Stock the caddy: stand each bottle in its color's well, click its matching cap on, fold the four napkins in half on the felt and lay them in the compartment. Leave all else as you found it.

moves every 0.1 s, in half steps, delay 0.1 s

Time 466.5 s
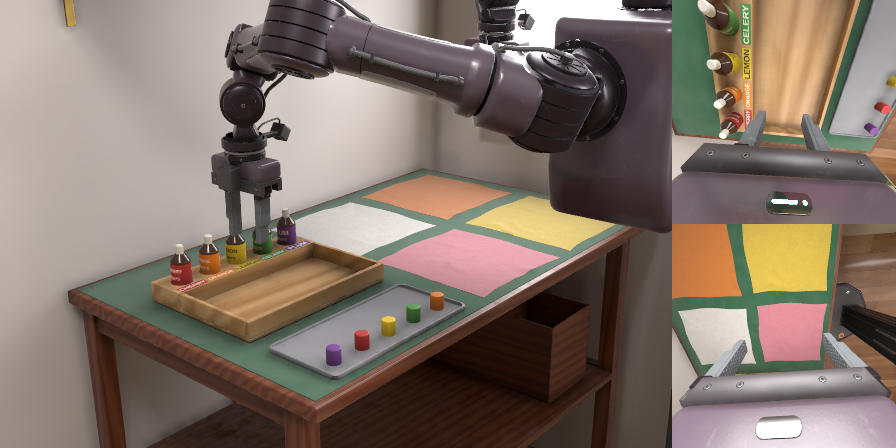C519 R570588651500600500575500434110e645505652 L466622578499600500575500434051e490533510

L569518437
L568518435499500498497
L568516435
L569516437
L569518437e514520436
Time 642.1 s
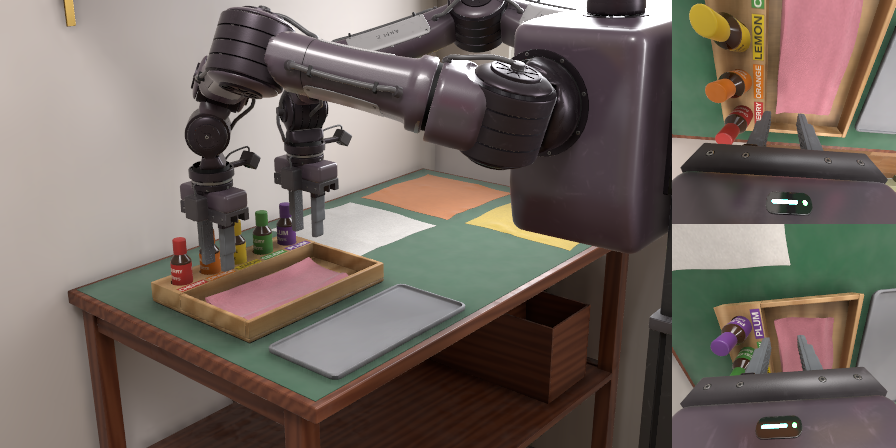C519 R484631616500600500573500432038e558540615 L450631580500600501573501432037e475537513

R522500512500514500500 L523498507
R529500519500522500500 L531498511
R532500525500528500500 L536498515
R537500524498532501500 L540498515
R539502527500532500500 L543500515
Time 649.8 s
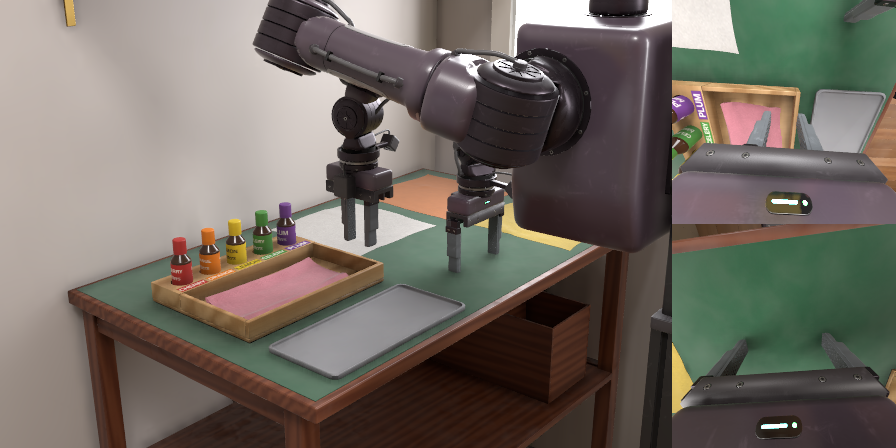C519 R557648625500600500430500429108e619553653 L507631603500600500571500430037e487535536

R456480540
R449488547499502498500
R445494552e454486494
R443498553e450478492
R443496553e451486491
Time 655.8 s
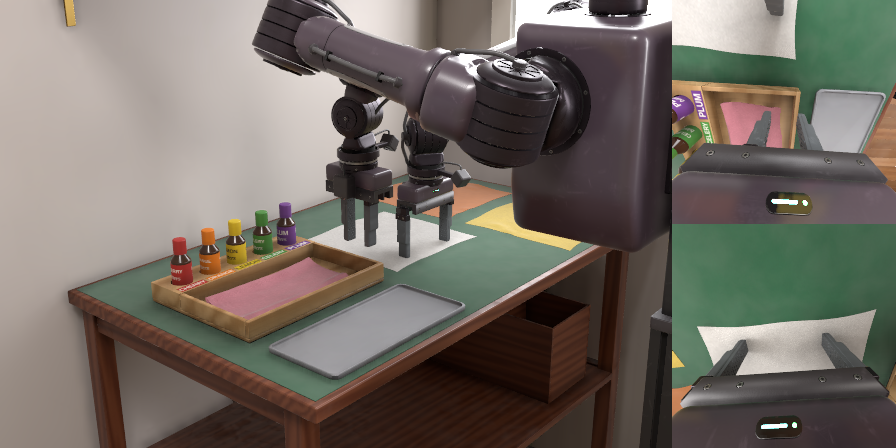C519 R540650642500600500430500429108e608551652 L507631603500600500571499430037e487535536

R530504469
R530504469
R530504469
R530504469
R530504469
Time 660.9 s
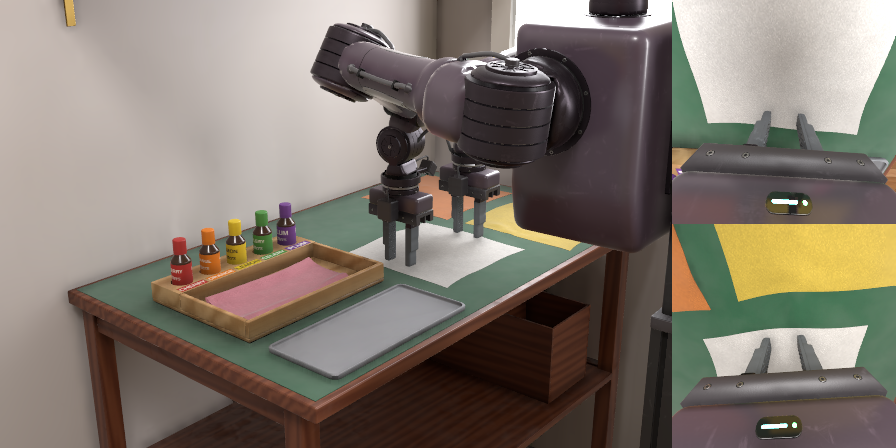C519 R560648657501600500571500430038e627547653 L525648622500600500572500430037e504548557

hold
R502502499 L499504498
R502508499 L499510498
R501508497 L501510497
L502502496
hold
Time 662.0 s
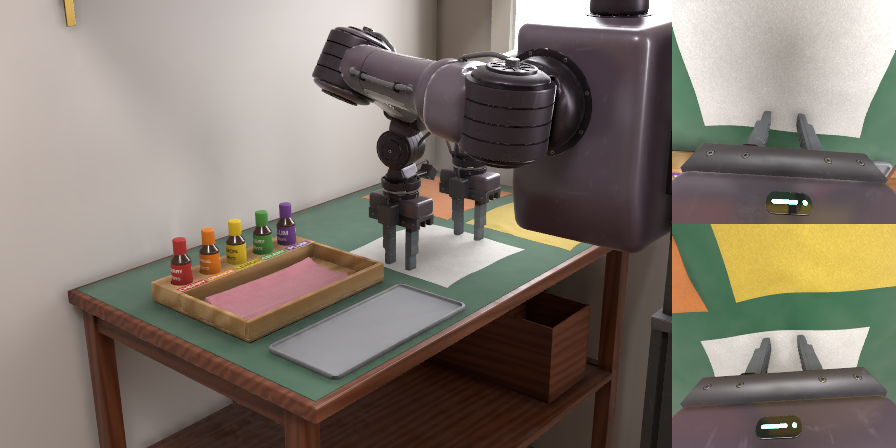C519 R561650657501600500571500430038e626547653 L525650622500600500572500430037e505550557

R499502498500500500492 L501506497500500500493
hold
hold
L501508497500500500504
hold
L500506496500500500497
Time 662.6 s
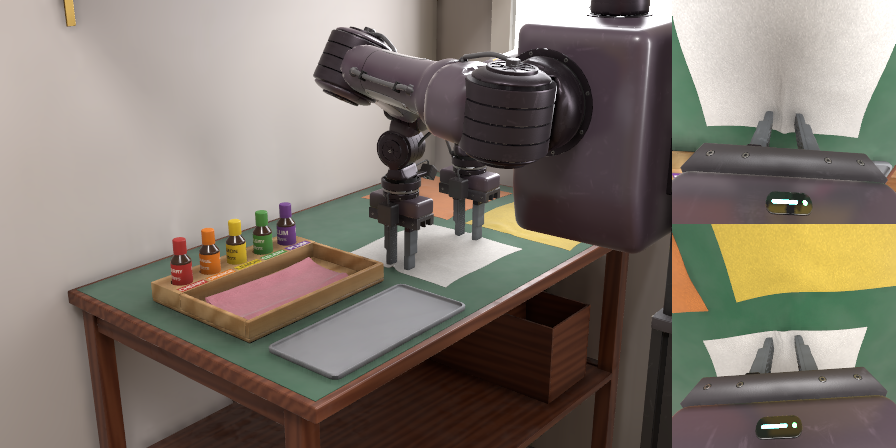C519 R560650657501600500571500430030e626547653 L525650622499600500572500430031e505550557

R501502497500500500492 L500506496500500500490
hold
hold
hold
hold
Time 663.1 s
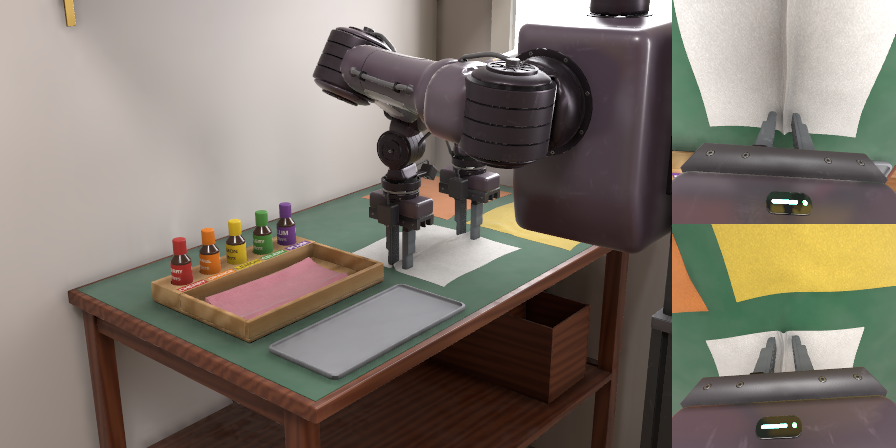C519 R560650657500600501571500430022e626547653 L525650622499600500572500430022e505550557

hold
R501502497500500500490 L501506497500500500492
hold
hold
hold
R501504497
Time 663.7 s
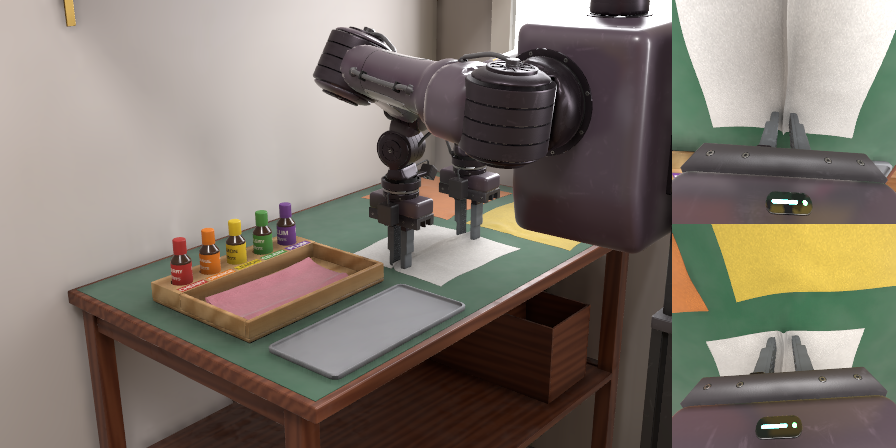C519 R560650657500600501571500430013e626547653 L525650622499600500572500430015e505550557

hold
R502502499500500500493 L500508496500500500493
R502502499500500500493 L500506496500500500493
R501502497500500500495 L500506496500500500493
hold
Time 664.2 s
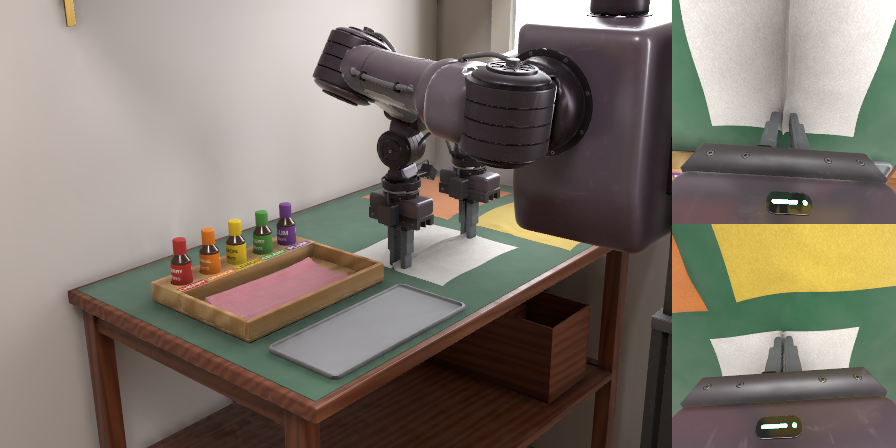C519 R560650657500600500571500430002e626547653 L525650622499600500572500430007e505550557

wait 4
L499508498
R502504499
L501506497
hold
R502502499
hold
L500508496
hold
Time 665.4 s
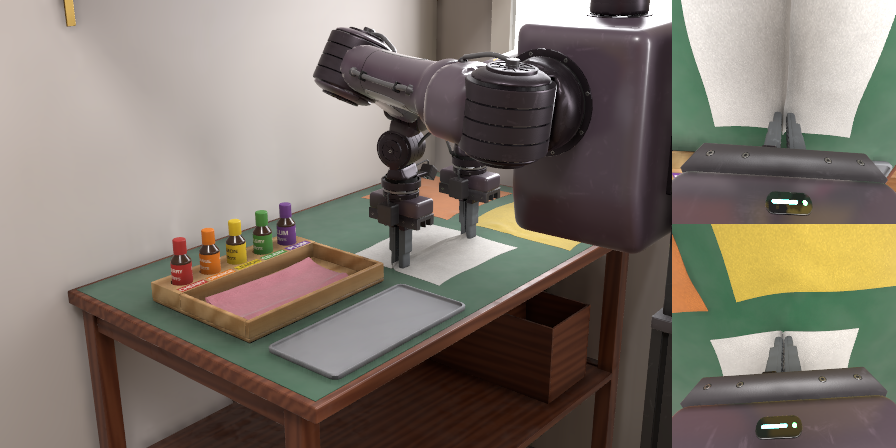C519 R561650657500600500571500430002e626547653 L525650622499600500572500430007e505550557

L501506497
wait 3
L500508496
R501504497
hold
R502502499 L499506498
hold
L501508497
L501508497500500500495
L501506497
R501504497
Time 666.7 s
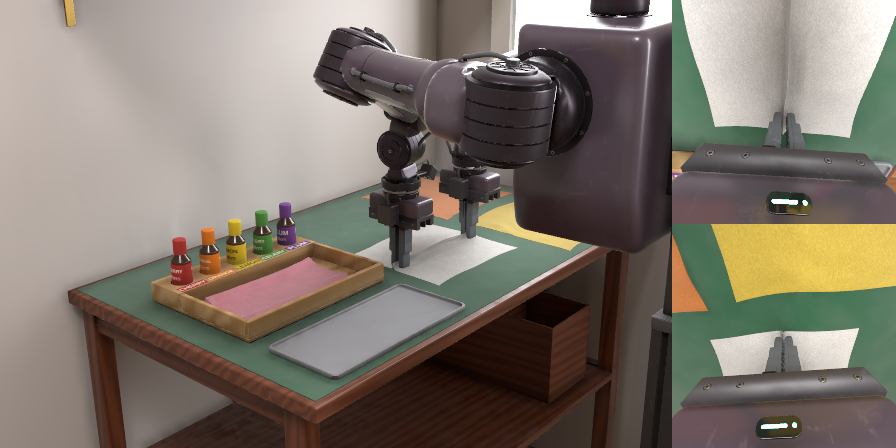C519 R561650657500600500571500430002e626548653 L525650622499600500572500430004e505550557

hold
hold
R502502499
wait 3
R502494499 L500498496
R502484499 L500490496
R499474498 L500476496502500499500
R501466497 L501466494
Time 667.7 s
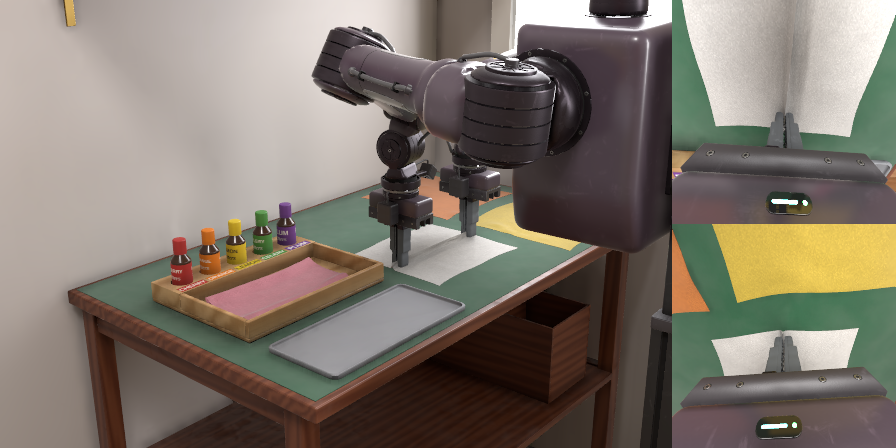C519 R561648658500600500571500430002e627547653 L525649622500600500572500430002e504548556

R502462496500498500500 L498464494
R502462496 L500462496
R502464499 L499462498500502500500
R500462500 L498462497
R500460500 L498462497499500498500
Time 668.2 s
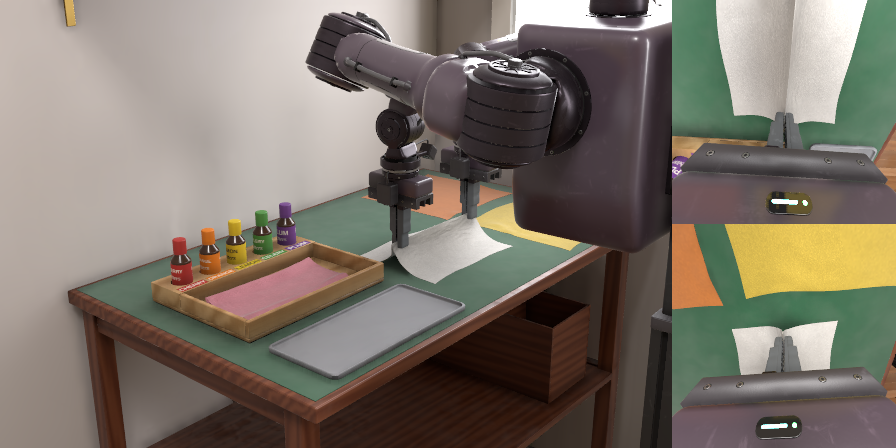C519 R561638658500600500572500430002e630543652 L525638622500600501571500430002e502543554

R499460498 L498462497
R499462498 L498462497
R500462500e497474495 L499460498e512464500
R500462500e496466493 L499460498e513458499
R499462498e497474495 L499462498e511470498
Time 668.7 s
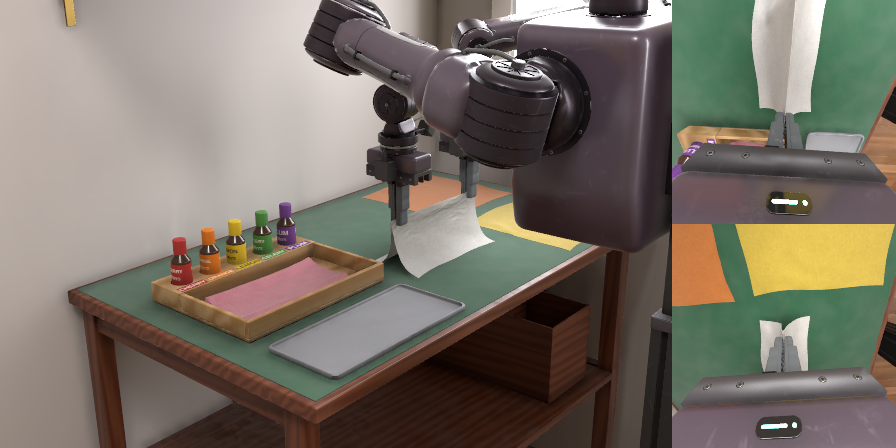C519 R560627658500600500572500430002e631537651 L525628622501600500571500430002e504534553

R499468498e495482496 L498468497
R499474498e495484496 L498474497
R499480498e495484496 L498482497
R502486499e493486497 L499486498
R502490499e494492499 L501492497
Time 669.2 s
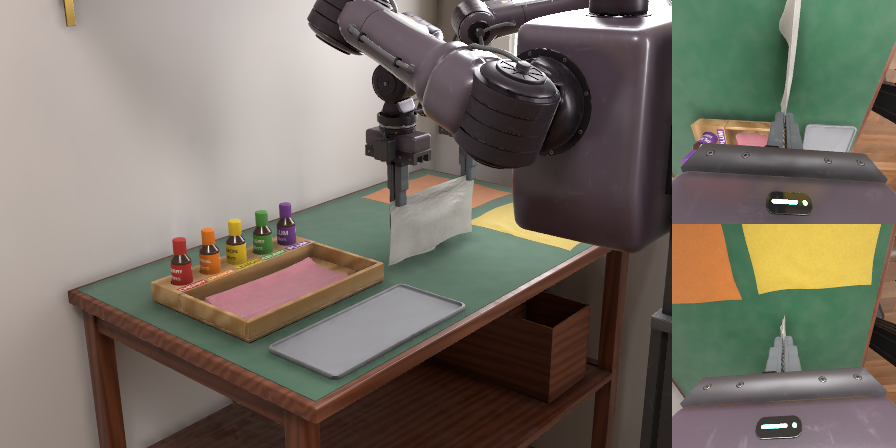C519 R560620658500600500572500430002e631533650 L524621622501600500571500430002e504531552

R501496497e496498500
Re496500500
hold
hold
hold
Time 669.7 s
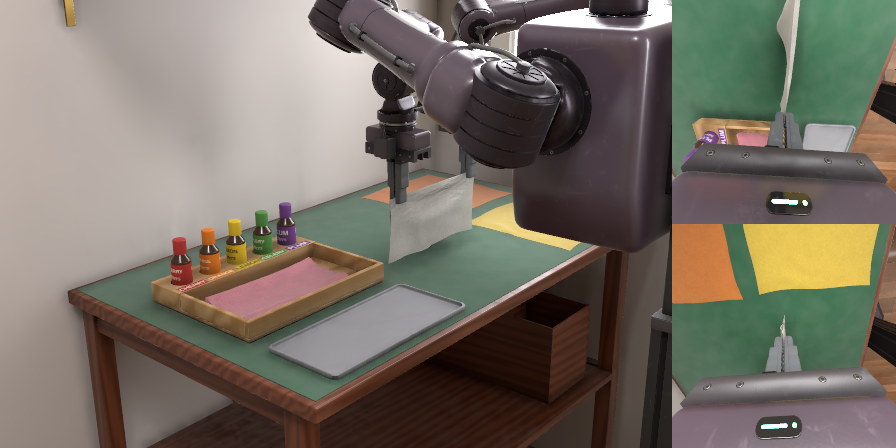C519 R560620658500600500572500430002e631532649 L524620622501600500571499430002e504531552

hold
hold
hold
hold
hold
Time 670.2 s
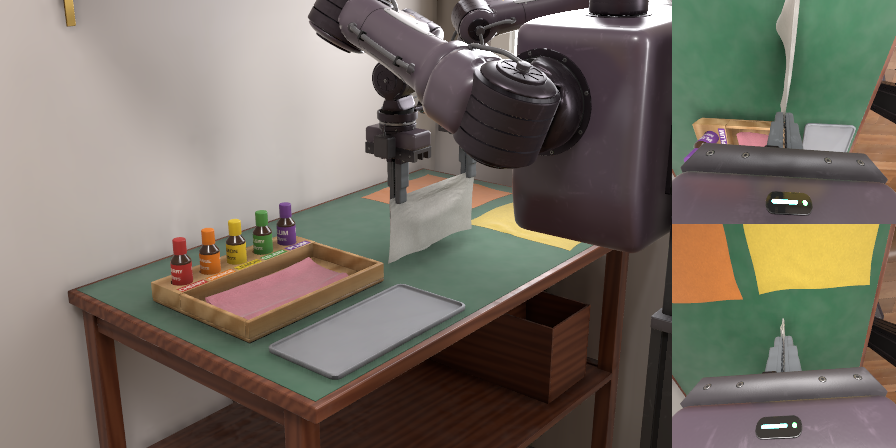C519 R560620658500600500572500430002e631532649 L524620622501600500571500430002e504531552

hold
R504504495 L503504493
R508510490 L507508488501500502500
R513514487500502500500 L512512485
R514518484 L514516481
R515520483 L516520480
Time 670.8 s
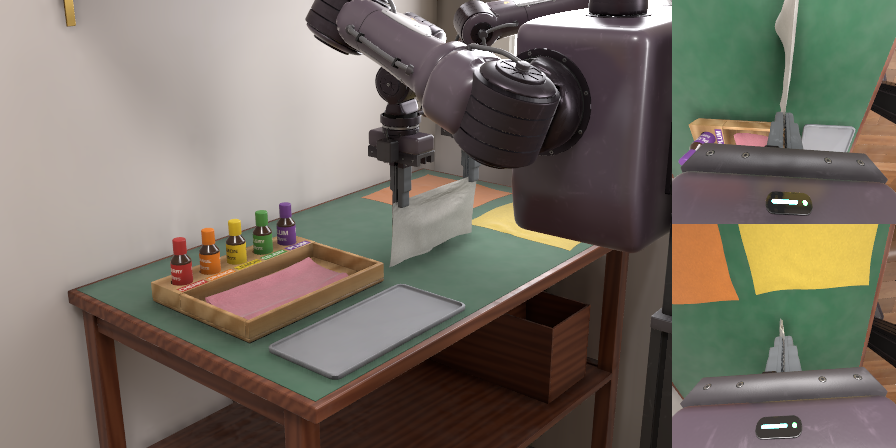C519 R562622657500600500571500430002e633534650 L526623620500600500571500430002e503532552

R517522482 L514522481
R517522482 L514522481
R517520482 L516522480
R517520482 L516522480
R519522481 L516522480
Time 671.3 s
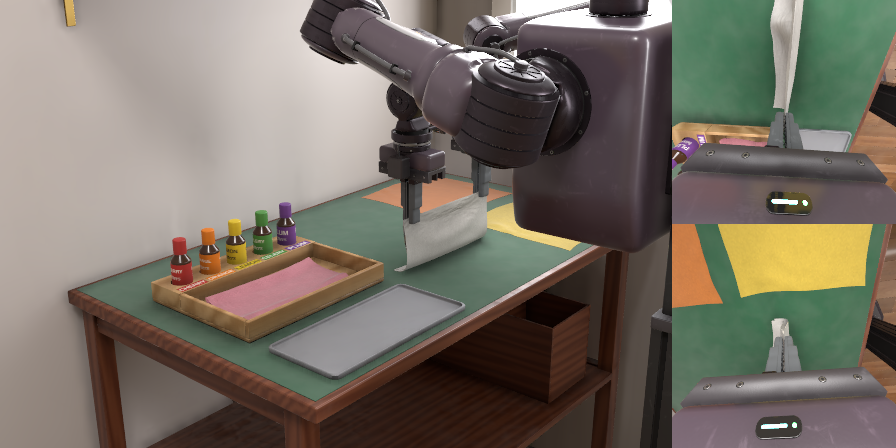C519 R566629652500600500571500430002e637538650 L531629616500600500571500430002e501535551

R519522481 L516522480
R517522482 L516522480
R516522480 L516522480
R516522480 L516522480
R519520481 L518520479
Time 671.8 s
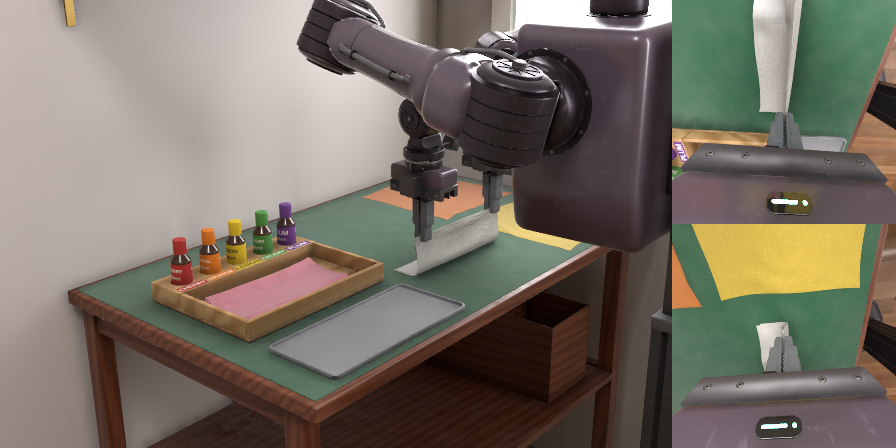C519 R571636647500600500571500430002e640541650 L535636611500600500571500430002e500539551

R519520481 L518520479
R519520481 L518520479
R519520481 L516520480e503508505
R519520481e512520500 L516520480
R519520481e516520499 L518520479
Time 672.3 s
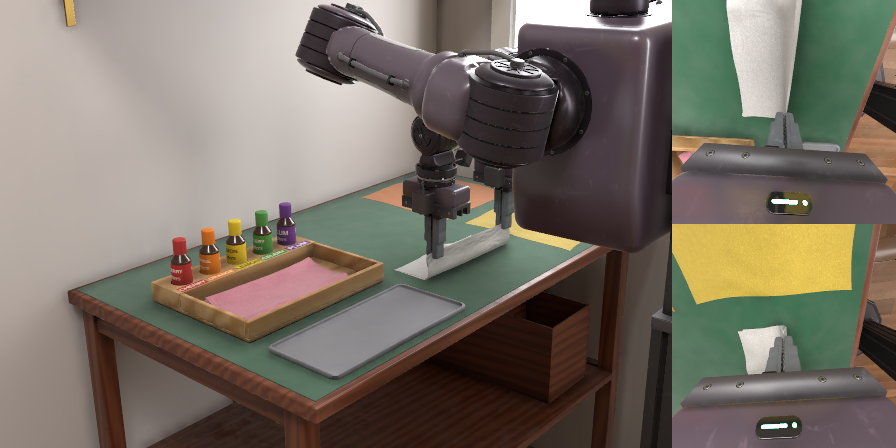C519 R576642643500600500571500430002e644545649 L540642607500600501571500430002e500542552

R519520481 L518522479
R517518482 L516520480
R515516483 L514516481
R512514485 L512514485
R510510489e509516499 L508510490
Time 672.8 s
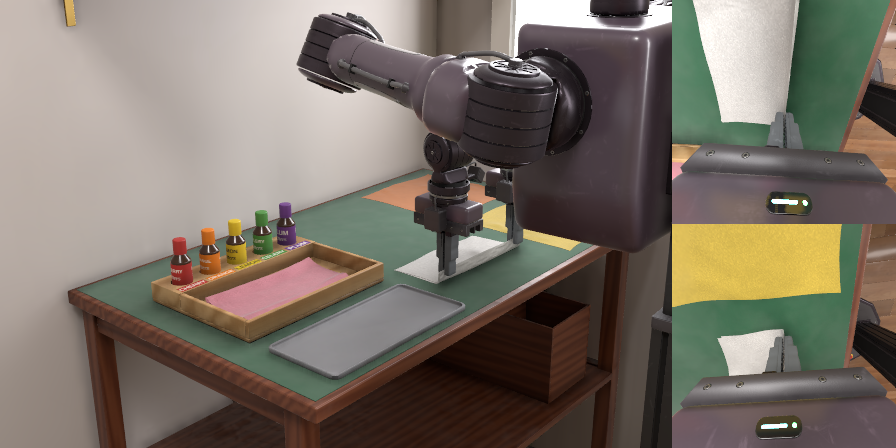C519 R580647638500600500571500430002e646548649 L545647602500600500571500430002e500545553

R507506493 L506506491
hold
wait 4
R501498497500500500522 L500500496500500500522
hold
hold
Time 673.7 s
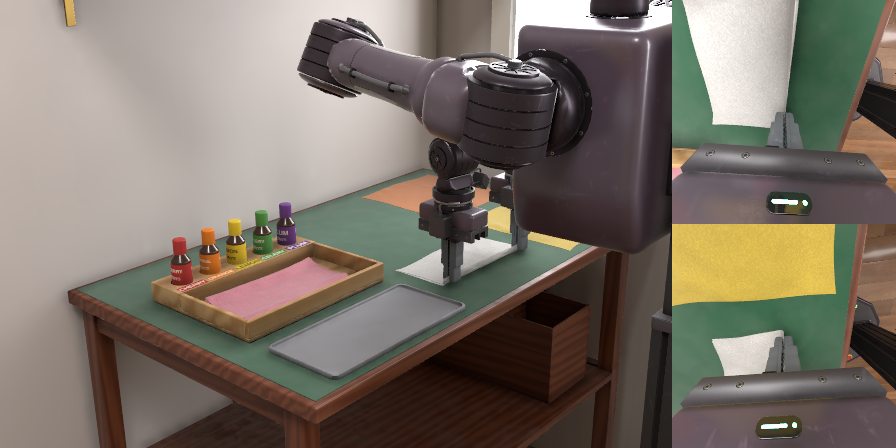C519 R581649637500600500571500430002e647550649 L546649601500600501571500430002e500546553

L499498498
hold
hold
hold
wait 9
R501500497501500502492 L501498497500500500492
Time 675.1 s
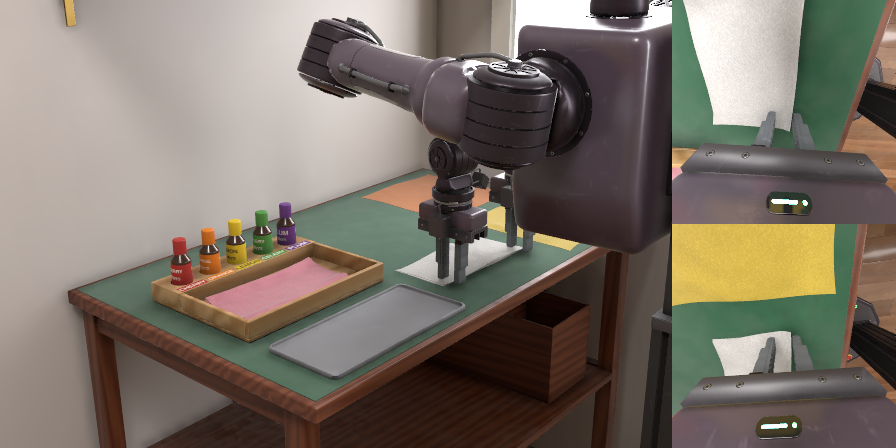C519 R581649637500600500571500430024e647550649 L546649601500600500571500430024e500546553

hold
hold
hold
hold
hold
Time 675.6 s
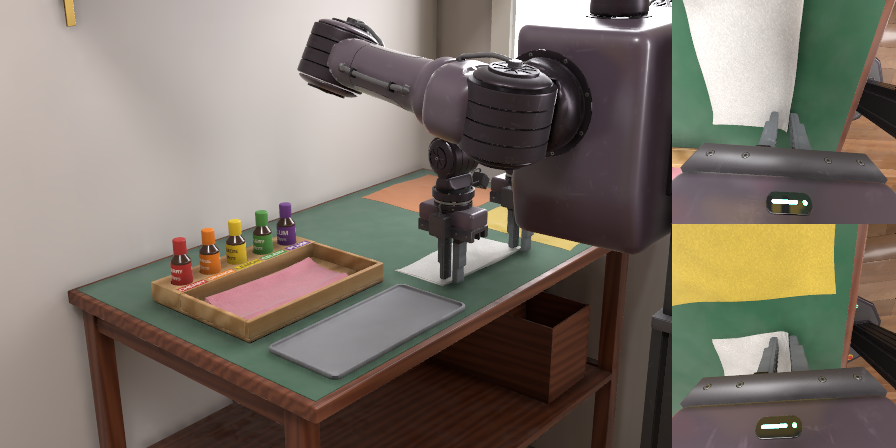C519 R581649637499600500571500430016e648550648 L546649601500600500571500430016e500546553

R501498497500500500484 L501500497501500502484
hold
hold
hold
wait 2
R493488504 L495488503
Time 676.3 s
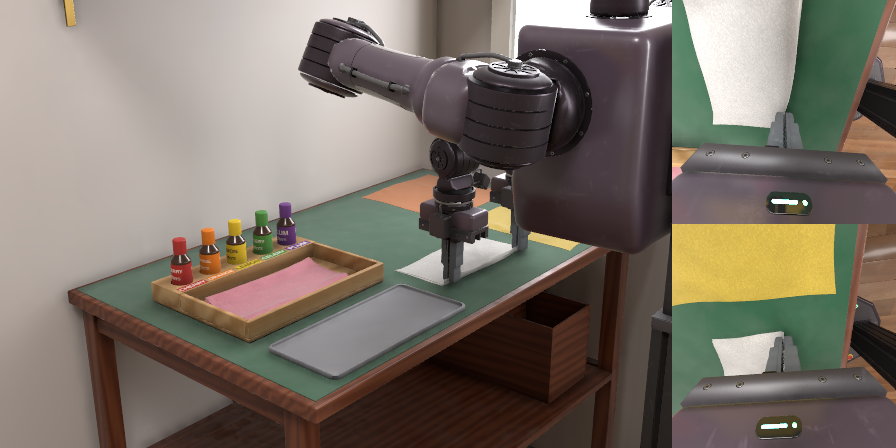C519 R581649637499600500571500430002e648550648 L546649601499600501571501430002e500546553

R488476510 L488478510
R482468516 L479468516
R476462522 L477462519499498498500e500476496
R475458523501500497500 L475458523e502470496
R473454524 L473456524e502474496
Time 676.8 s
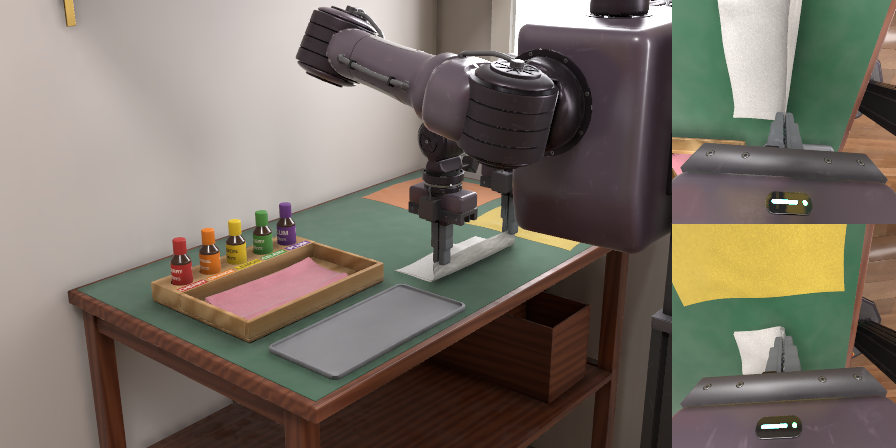C519 R576640643500600500571500430002e645546649 L540640606500600500572500430002e500540552

R472452523 L472454523
R472452523 L472452523
R473450522500498500500 L472450520
R474448519e471466499 L474450519
R474448514e473456498 L475448516e515456493
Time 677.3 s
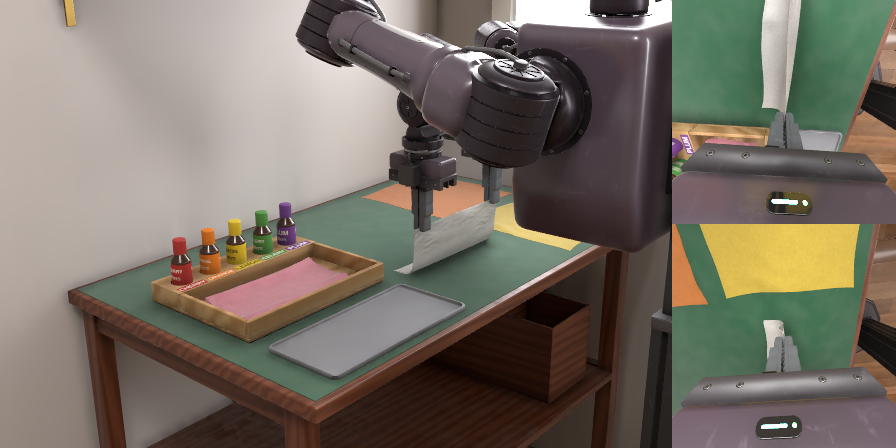C519 R568627650500600500572499430002e639540650 L532627613500600500572500430002e500534550

R473446513e473456496 L474446512e516452492
R475446509e472458494 L475444509e511466491
R473448506e470456491 L473448506e504476491
R467458493e464462492 L467458493e496474483
R460468478 L459470476e492466472
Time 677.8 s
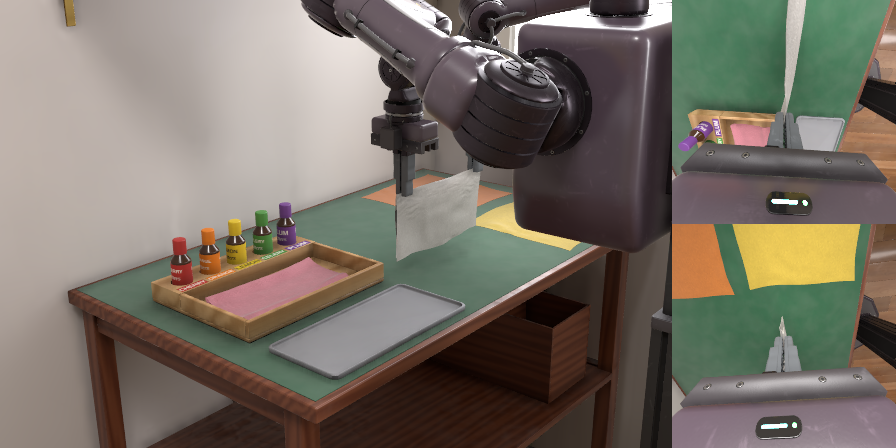C519 R560613652500600500572500430002e632528648 L525613615500600500572500430002e502523546

R457482466 L457484463e482474464
R456494457e451478493 L458494456e471488462
R459500455e450472489 L458500453e469496463
R459498455 L458500453e471496462
R459498455 L459500455500498500500e471498462
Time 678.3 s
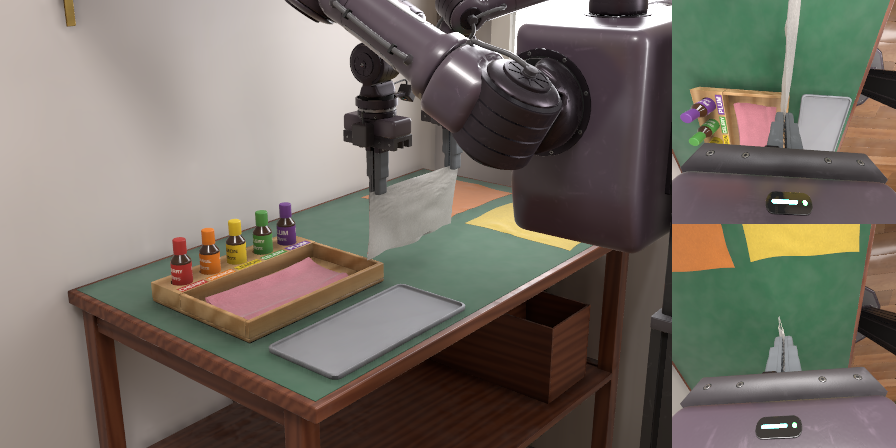C519 R548611641501600500572500430002e619522646 L512611604500600500572500430002e494518535

R458500456 L459500455e473498461
R458500456500498500500 L459500455e477498460
R459498455 L458500453
R458498453 L458498453
R457498454 L458498453
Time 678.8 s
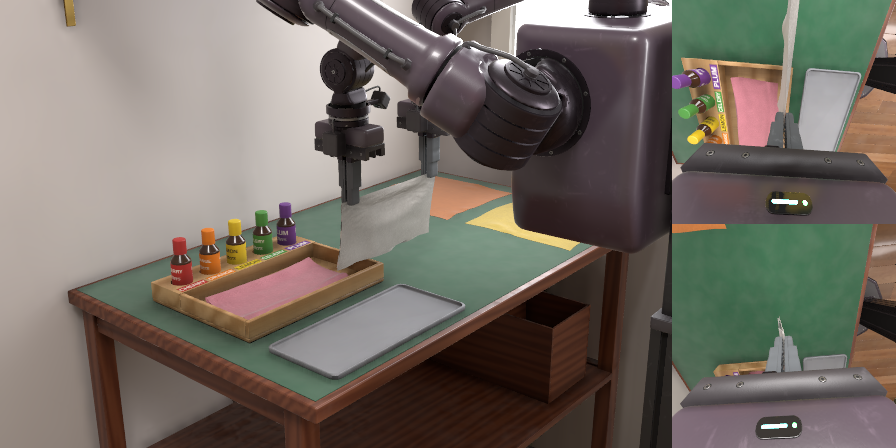C519 R536611629501600500572499431002e606520643 L501611592500600500572500431002e487518522

R458500456 L459500455
R459500458 L459500455
R460500456 L459498455e489498460
R459498455 L459498455500498500500e491498460
R459498455501498502500 L460498456
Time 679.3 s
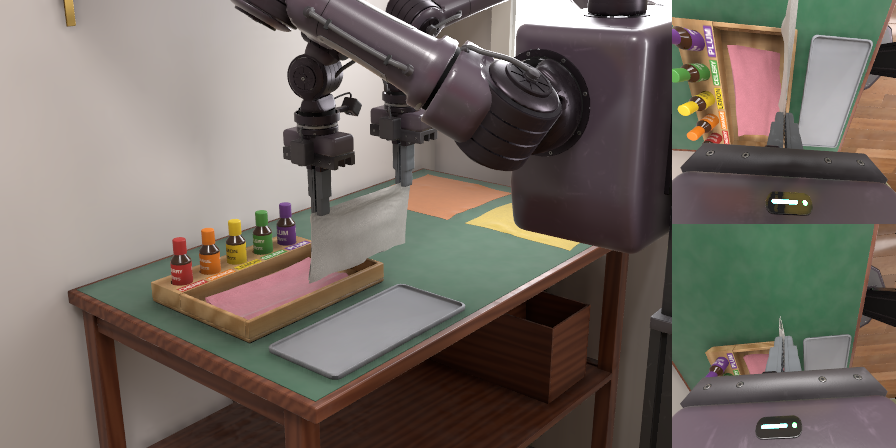C519 R524611617501600500572499431002e592520638 L489611580501600500573500431002e482518509

R460500456 L460500456
R459500458 L459500455
R459498458 L459500455
R460498456 L460500456
R461500458 L461498458
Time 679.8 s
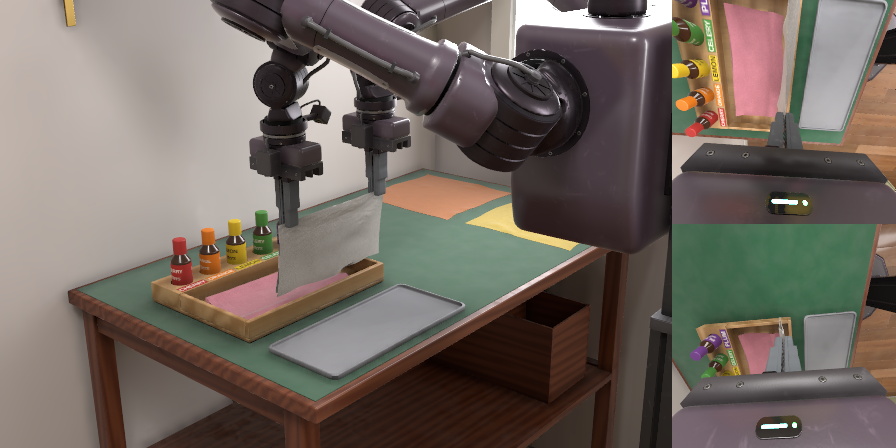C519 R512611605501600500573500431002e579521630 L477612568501600501573500431002e480519496

R467500464 L466498462498498501500
R475498471 L475498471
R483498480 L483498480
R490500488500498500500 L491498487
R496500493 L497498492
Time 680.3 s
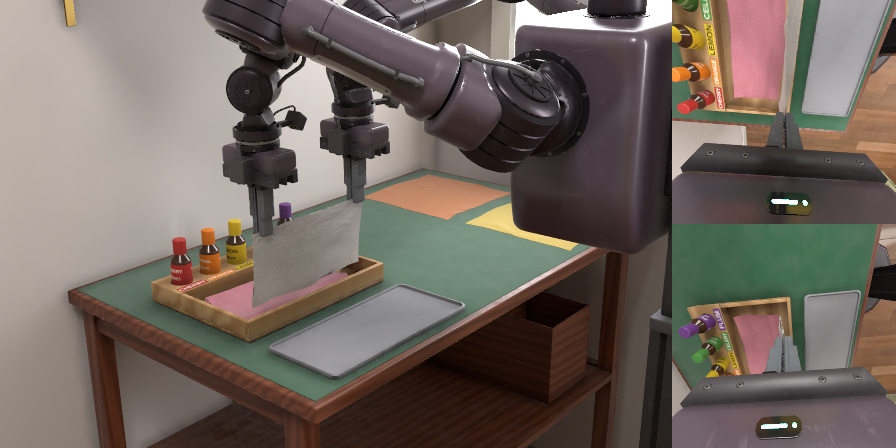C519 R504612598501600500573500432002e572522624 L470612561501600500573499432002e479521490

L501498497
hold
hold
hold
hold
hold
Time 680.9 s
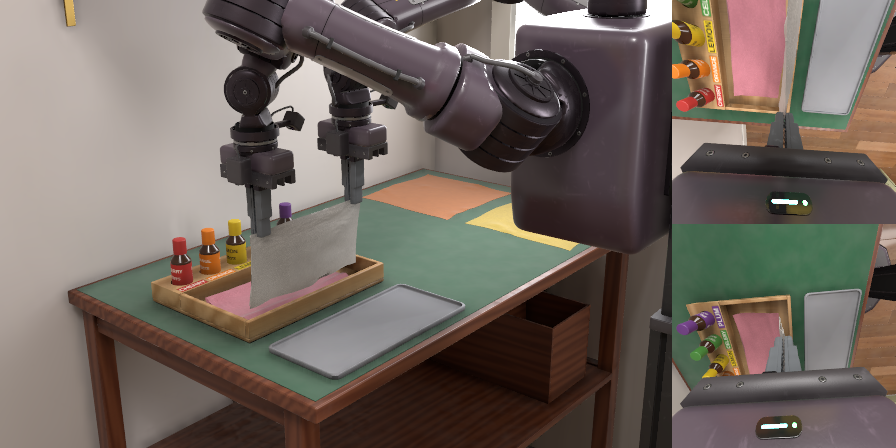C519 R504612597501600500573500432002e571522623 L469612560500600500573499432002e479521489

R507498503 L506498501
hold
hold
hold
hold
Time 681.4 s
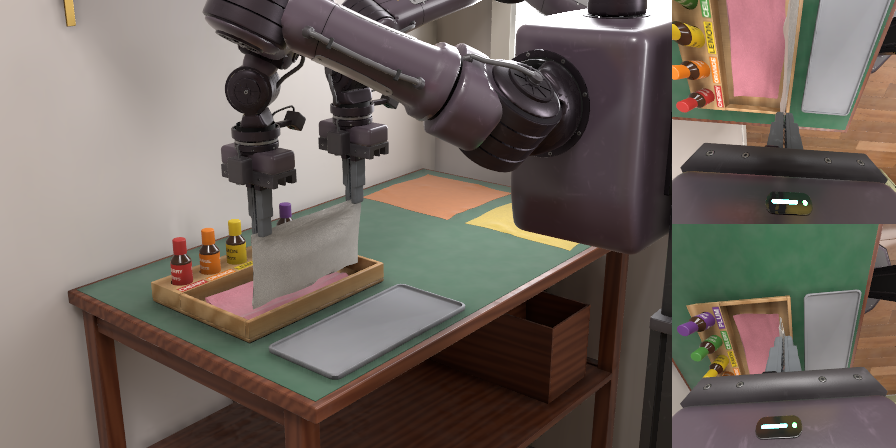C519 R505612598501600500573500432002e572522624 L470612560501600500573499432002e479521490

hold
hold
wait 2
R503506501e496500498 L503504501
R501514502e494504499 L503512501
R501520502498500501500e494512502 L501520502
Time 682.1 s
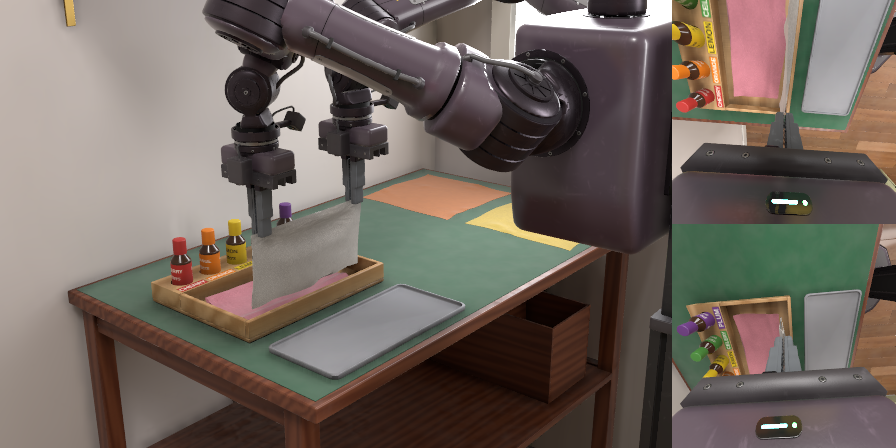C519 R504613598501600500573500432002e571522624 L470613561501600500573499432002e479521490

R501524502 L501526502
R501528502 L499528503501500502500
R498528504 L496526505
R492522510 L492522510
R485516517 L486516516
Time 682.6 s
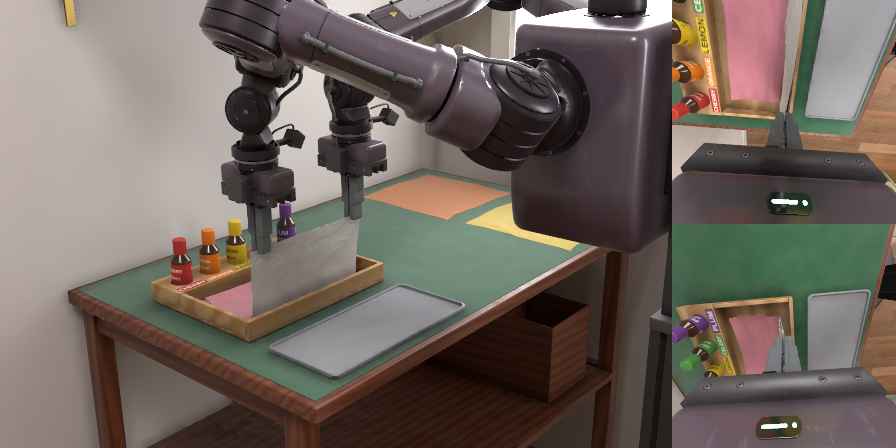C519 R503620599500600500573499432002e569526624 L468620562500600500573500432002e477524493

R484516520 L483514518
R484516520 L482514521
R485518517501502502500 L485518517e491526523
R485520514 L485518514e490530521
R486520516 L485520514e494520525
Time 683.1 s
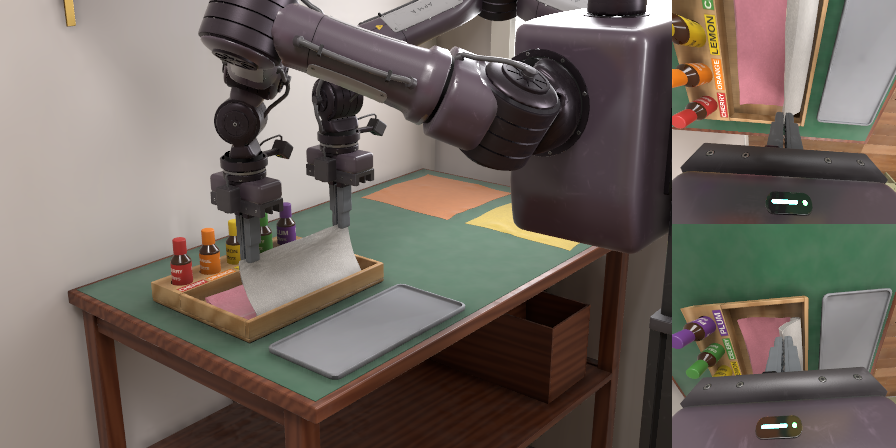C519 R498625604500600500573500431002e566530622 L463625567500600500573500432002e476529498

R486520516 L486520516
R488520515 L486520516
R488520515 L486520516
R486520516 L486520516
R486522516 L485520514e494530520
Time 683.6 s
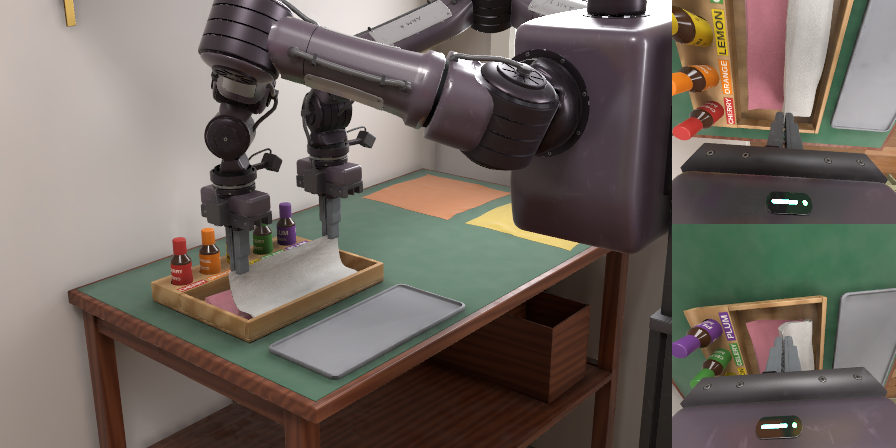C519 R493631608500600500573500431002e563535620 L458631571500600500573500432002e475533505

R486520516 L485520514
R485520514 L485520514
R486520516 L486518516
R486520516 L487520517
R486520516 L486520516
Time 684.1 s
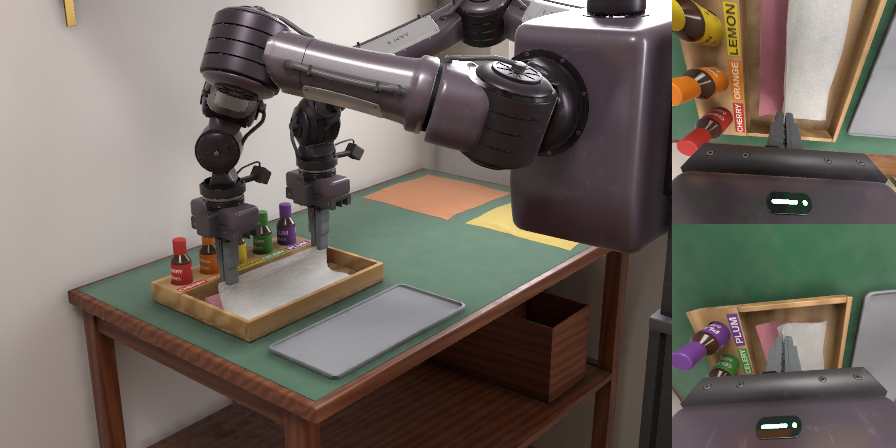C519 R488638613500600500573500431002e559540617 L454638575500600500573500432002e475538510

R486518516 L485520514
R490516514e485534484 L487516513
R492512510e488534489 L492512510
R495510508 L495508508
R499506506 L499504506
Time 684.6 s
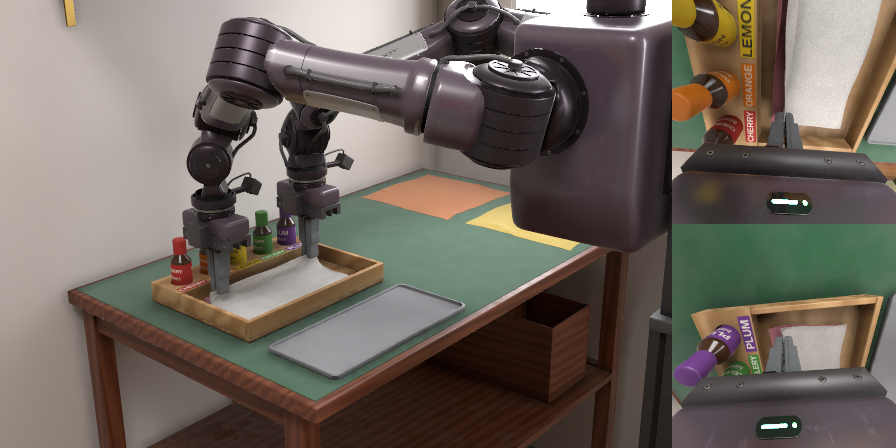C519 R484643616500600500573500431002e556547614 L450643579500600500573500432002e475542515

R502502503
L502500499
hold
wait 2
R504498500500500500518 L504498500500500500518
hold
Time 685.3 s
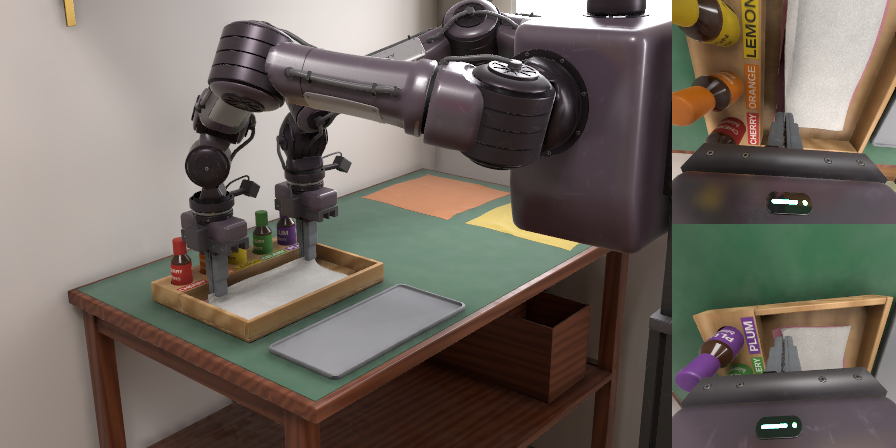C519 R484643617500600500573500431002e556547613 L449643580500600500573500432002e475542516

hold
L502498499
hold
hold
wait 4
R506498498
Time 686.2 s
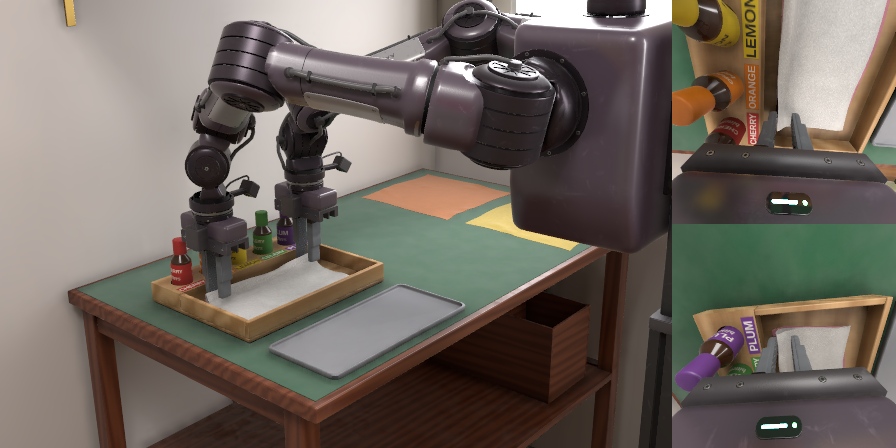C519 R484643617500600500573500431020e556547613 L449643580500600500573500432020e475542516

hold
hold
hold
R503490501500500500510 L503488501500500500510
R503480501500500500516 L503478501500500500516
R504470502 L501470502
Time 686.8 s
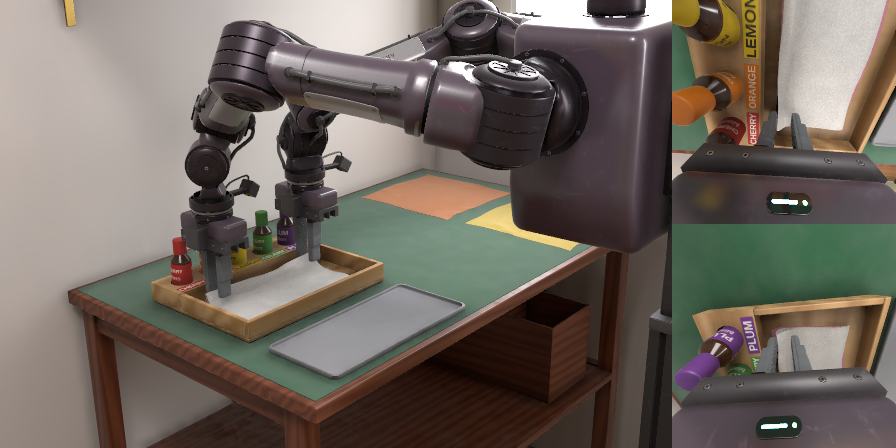C519 R484642617500600500573500431020e556546613 L449642580500600500573500432020e475541516

R506466501500500500518 L502464499500500500518
R506462498 L503460498
R511460498500500500503 L510460496
R525474503 L516472499
R542490511 L523490499
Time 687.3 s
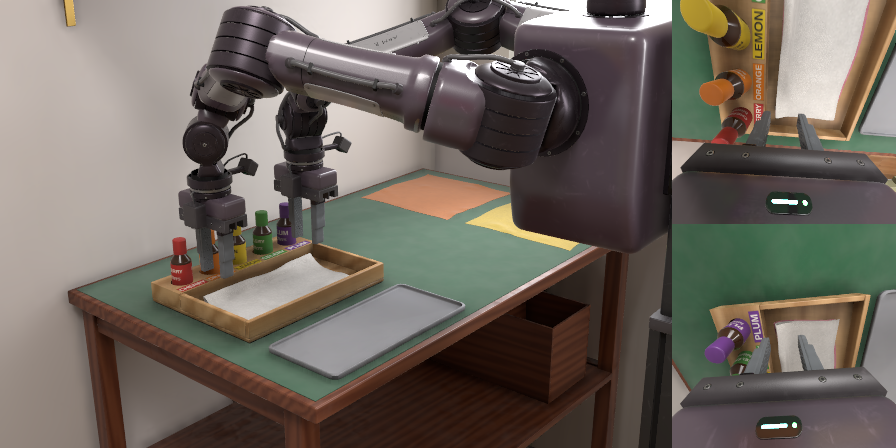C519 R485633617500600500573500431039e559539616 L450632580500600500573500432038e476537513

R558498520 L532496501500502500500
R567496524498502501504 L539496501
R577496524 L543496501
R583496526500502500503 L546496502
R584498527 L546494502498502501500
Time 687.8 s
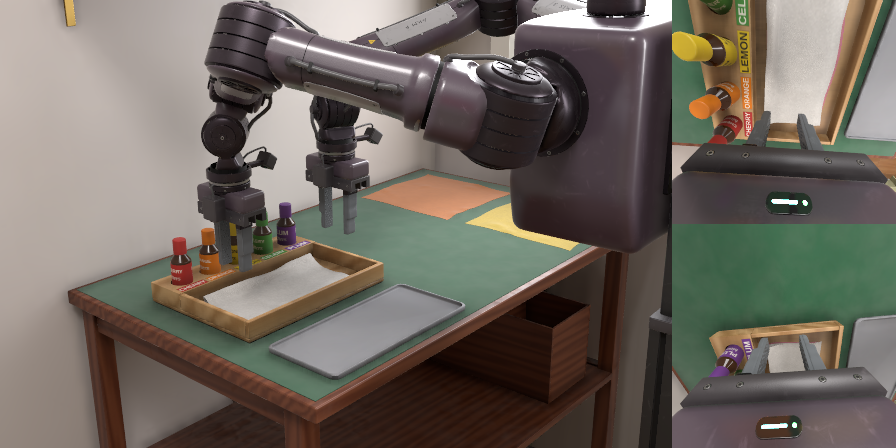C519 R502632623499600500572500431046e574534633 L459632580500600501573500431038e475536511

R582498528500502500507 L547494499
R581504531 L548496500
R581506534499500498508 L546496502
R581508534 L546496502
R581512534500500500507 L546496502500502500500
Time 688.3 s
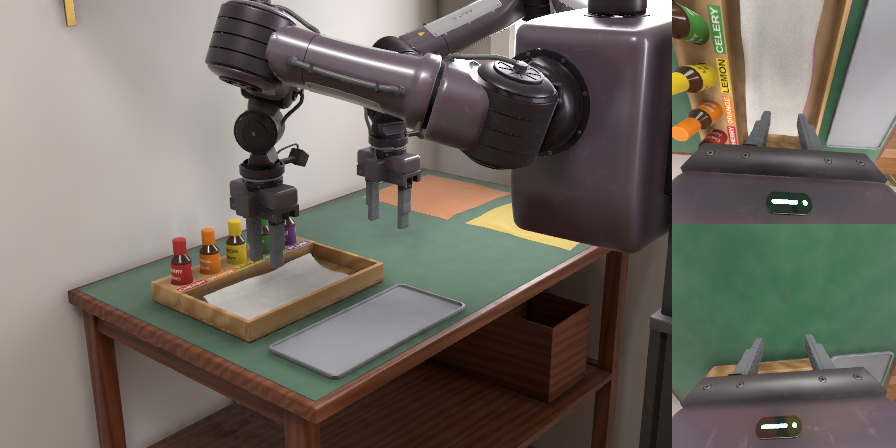C519 R524633632499600500571500430061e594533645 L472631580500600500572500431038e476535511

R579512535 L545496500
R579510535501500497508e563498517 L546496502
R578510533e564500514 L546496502
R576510534500500500508e573522518 L544496498
R578510533e578528514 L538496500500502500500
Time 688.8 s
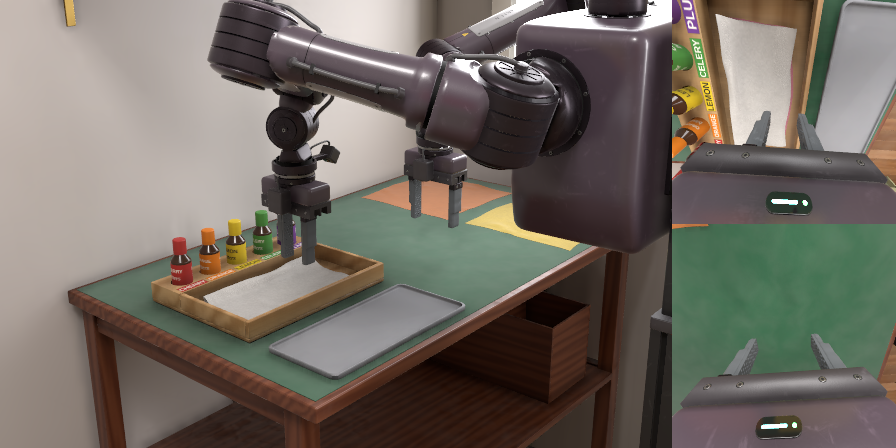C519 R546636642500600500572500430082e615535651 L484630581500600500572500430038e476535512

R579512535500500500507 L532496501
R576510534 L523496499
R577510532500500500508e574530498 L515498498
R578510533e574536493 L508500497
R579510535501500497508
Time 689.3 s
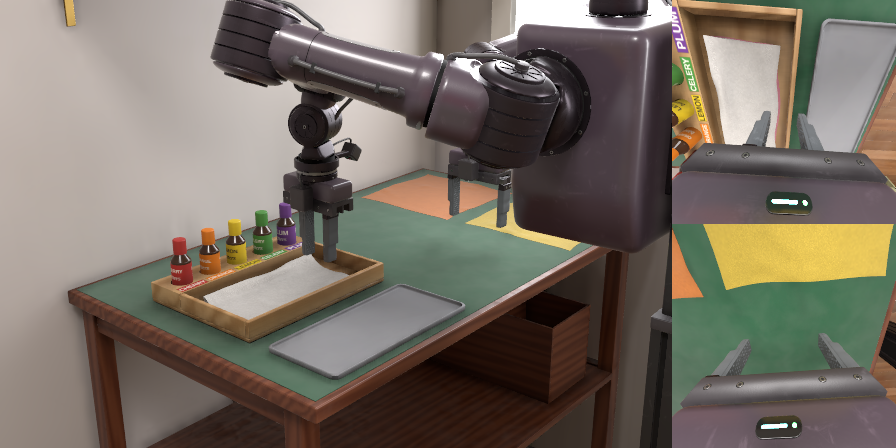C519 R568640651499600499572500430099e639542650 L490629581500600500571500430038e476535513

R578510533
R573512532
R558520525
R541528519
R522528512e511518498
